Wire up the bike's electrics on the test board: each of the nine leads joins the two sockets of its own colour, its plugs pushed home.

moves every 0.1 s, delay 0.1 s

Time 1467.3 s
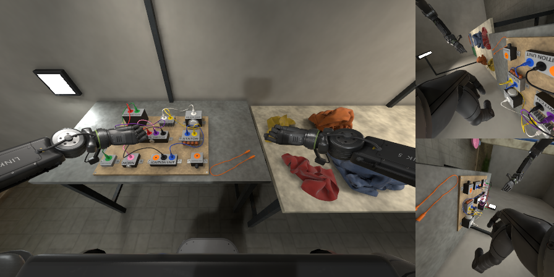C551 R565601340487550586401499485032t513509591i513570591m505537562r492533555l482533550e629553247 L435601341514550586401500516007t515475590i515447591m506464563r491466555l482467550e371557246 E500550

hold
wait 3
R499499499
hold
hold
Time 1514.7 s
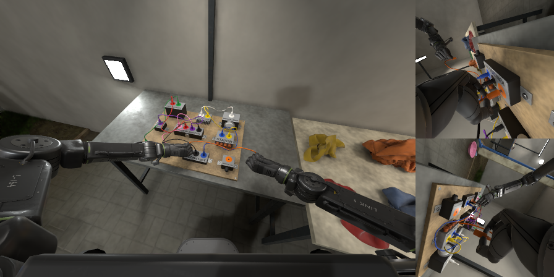C551 R546620325489533594401496490001t515529590i515547591m505537552r491536547l482535543e624581237 L477641353538547580410499543001t514471591i515453592m505463555r492467551l482466545e398570292 E500550

hold
Lt500497499i500503499m500500499l500500499
L500501499t500500499i500501500m500500502r500500501l500501501
Lt500501500i500499500m500500502
L500499500t500502500i500498500
L499498500500500499500t500503500i499497500
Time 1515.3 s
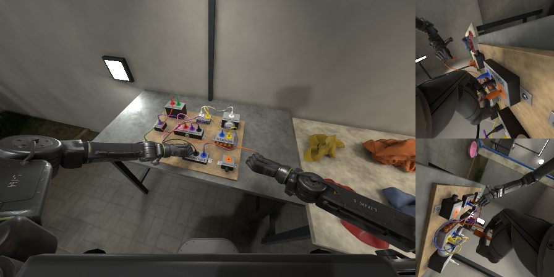C551 R546620325489534594401496490001t515529590i515547591m505537552r491536547l482535543e624581237 L477642353538547580410499543002t514472590i515452592m506463556r492467551l482467545e398570292 E500550

Lt500504500i499496500
Lt500502500i499496500m500500501r500500501l500500501
Lm500500504r500500502
Li500498500m500500505l500500501
